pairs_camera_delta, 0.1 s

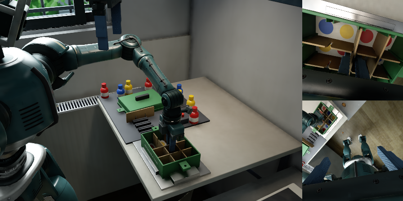R -93 -148 640, 1 87 49, -13 49 -86, 110. L 75 176 1072, 1 87 50, 40 45 -79, 13. Base. Camera 1597, -1 -87 -49

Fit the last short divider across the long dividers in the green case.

L: position x=+0 y=-4 z=-2 | base forward=+0 left=+0 turn_left=+0.0
